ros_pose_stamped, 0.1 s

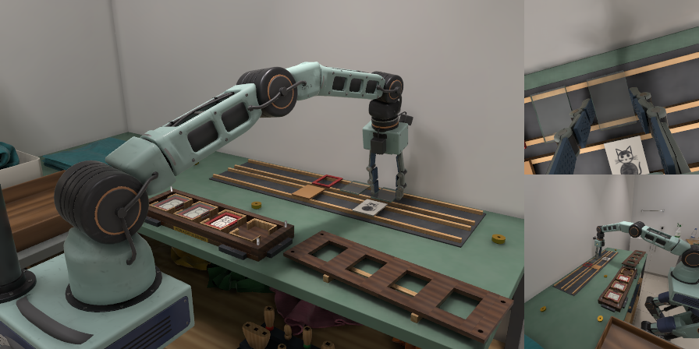R 767 -139 35, 21 0 -98, 0 -100 0, 55. Base. Camera -336 -601 512, 73 58 -35, 61 -79 -3
pose: {position: {x: 0.7668, y: -0.1390, z: 0.0347}, orientation: {x: -0.995, y: -0.001, z: -0.103, w: 0.001}}
gripper: {position: 0.0553}
base: {forward: 0.0000, left: 0.0000, turn_left: 0.000}

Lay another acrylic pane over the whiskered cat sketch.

pose: {position: {x: 0.7664, y: -0.1388, z: 0.0407}, orientation: {x: -0.995, y: -0.001, z: -0.104, w: 0.000}}
gripper: {position: 0.0474}
